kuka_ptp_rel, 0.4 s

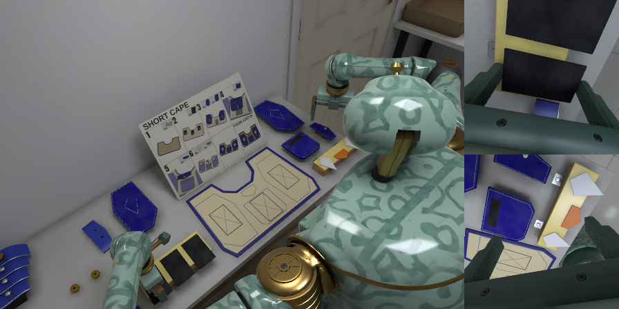R joints 95 70 -82 117 129 -115 -41, 432 -337 968, 0 0 -100, -82 -57 0, 110. L joints 82 82 -91 113 107 -89 -32, 399 427 852, 0 0 -100, -100 0 0, 99. Torso joints 285. Base. Camera -51 420 1746, 56 -38 -74, -63 -78 -8

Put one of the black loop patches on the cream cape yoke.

R: PTP_REL {A1 -0.02, A2 0.04, A3 0.01, A4 0.00, A5 -0.02, A6 0.03, A7 -0.06}
L: PTP_REL {A1 1.70, A2 -0.84, A3 1.11, A4 2.33, A5 2.16, A6 -3.80, A7 4.32}
L: GRIP(93.2)
